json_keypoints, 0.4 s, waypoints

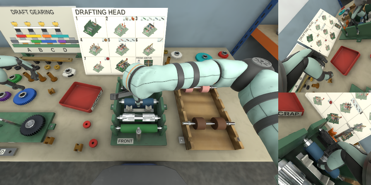R 427 4 51, -26 -4 -97, 97 1 -26, 18, tips 14 24 104, 18 55 105, 4 55 106. L 418 347 192, 0 0 -100, -90 43 0, 30, tips 12 -18 104, 17 -61 105, 3 -61 105. Base. Head 0 42. Camera 198 2 460, 56 0 -83, 0 -100 0
{"right": {"points": [457.6, 8.8, 166.8, 408.2, 3.6, 55.9, 445.2, 4.1, 46.0], "thumb": [13.5, 24.4, 104.3], "index": [17.6, 55.2, 105.1], "middle": [4.4, 55.2, 105.7]}, "left": {"points": [417.8, 346.7, 312.1, 395.6, 357.7, 192.0, 440.8, 336.2, 192.1], "thumb": [12.3, -18.1, 104.0], "index": [17.3, -60.9, 105.2], "middle": [2.9, -60.7, 104.9]}, "base": [0.0, 0.0, 0.000], "head": [0.002, 0.734]}

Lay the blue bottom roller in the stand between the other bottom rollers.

{"right": {"points": [457.5, 8.7, 167.0, 407.1, 3.4, 56.4, 446.1, 3.9, 46.0], "thumb": [13.5, 23.1, 104.4], "index": [17.5, 56.2, 105.1], "middle": [4.4, 56.2, 105.7]}, "left": {"points": [417.3, 346.7, 312.3, 395.0, 357.8, 192.3, 440.4, 336.2, 192.4], "thumb": [12.4, -18.2, 104.0], "index": [17.3, -60.2, 105.2], "middle": [2.9, -60.7, 104.8]}, "head": [0.000, 0.732]}
